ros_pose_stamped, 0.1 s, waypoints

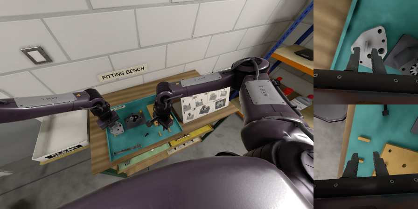R 387 -133 898, 0 0 -100, 89 46 0, 30. L 491 160 860, 0 0 -100, 44 -90 0, 22. Base. Camera 128 -22 1486, 58 -18 -79, -29 -96 0
right_pose: {position: {x: 0.3868, y: -0.1329, z: 0.8977}, orientation: {x: 0.519, y: 0.855, z: -0.001, w: 0.000}}
right_gripper: {position: 0.0300}
left_pose: {position: {x: 0.4911, y: 0.1596, z: 0.8598}, orientation: {x: -0.974, y: -0.227, z: -0.002, w: 0.000}}
left_gripper: {position: 0.0225}
base: {forward: 0.0000, left: 0.0000, turn_left: 0.000}

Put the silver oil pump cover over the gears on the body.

right_pose: {position: {x: 0.3863, y: -0.1335, z: 0.8973}, orientation: {x: 0.519, y: 0.855, z: -0.001, w: 0.000}}
left_pose: {position: {x: 0.4911, y: 0.1596, z: 0.8458}, orientation: {x: -0.974, y: -0.227, z: -0.003, w: -0.001}}
base: {forward: -0.0005, left: 0.0007, turn_left: 0.000}
